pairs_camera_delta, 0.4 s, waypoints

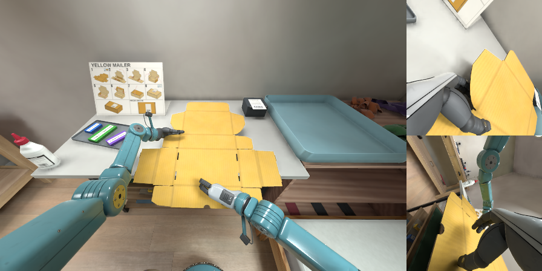R 31 212 537, -23 15 96, -85 -51 -13, 66, tips 15 6 124, 21 87 126, 4 87 125. L -116 -16 714, 98 1 20, 20 -6 -98, 66, tips 15 -6 124, 21 -87 125, 4 -88 126. Base. Head 0 42. Camera 1429, 0 -74 -67

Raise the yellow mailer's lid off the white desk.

R: position x=+0 y=-21 z=-16 rotation rx=+0.0 ry=-0.1 rz=-0.3 grip=+2 thumb thumb_x=+1 thumb_y=-2 thumb_z=+0 index index_x=+0 index_y=+0 index_z=+0 middle middle_x=+0 middle_y=+0 middle_z=+0 | L: position x=+21 y=-4 z=-4 grip=-1 thumb thumb_x=+0 thumb_y=+0 thumb_z=+0 index index_x=+0 index_y=+0 index_z=+0 middle middle_x=+0 middle_y=+0 middle_z=+0 | base forward=+0 left=+0 turn_left=+0.0 | head pan=+0.1 tilt=+0.1
